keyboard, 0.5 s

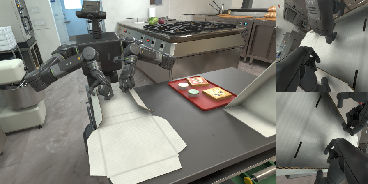R -220 412 752, -36 80 -48, 93 32 -16, 29, tips 14 16 107, 16 78 108, 6 44 75, -10 40 66, -21 39 60. L -70 404 798, 19 95 -23, 42 13 90, 27, tips 17 -18 106, 16 -77 108, 6 -43 74, -10 -40 66, -21 -39 60. Base. Camera 1279, -3 46 89, 100 6 0

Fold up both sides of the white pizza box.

R> d11 r8 w2 i5 e5 l16 x4 thumb 0 1 0 index 0 -1 -1 L> z2
